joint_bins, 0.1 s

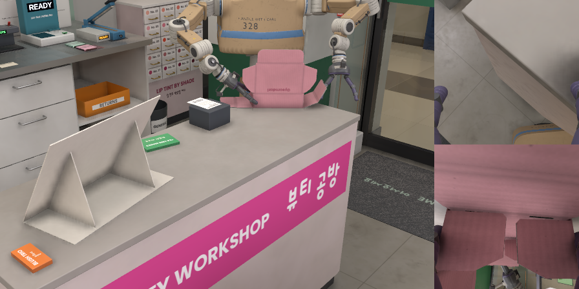R joints 77 30 -88 65 -45 33 -49, 497 -92 28, 3 80 -60, -100 2 -3, 126, tips 0 -74 146, 0 80 144. L joints 105 37 -120 98 -50 -17 -123, 533 272 32, 49 -5 -87, -4 -100 3, 126, tips 0 78 144, 0 -74 147. Torso joints 482. Base. Camera 2619 -375 775, -91 6 -41, 6 100 0

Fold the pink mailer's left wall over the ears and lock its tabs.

128 128 128 128 128 128 128 249 128 127 128 128 128 128 128 128 128 128 128 128 128 255 128 128 128 128 128 128 128 128 128 128
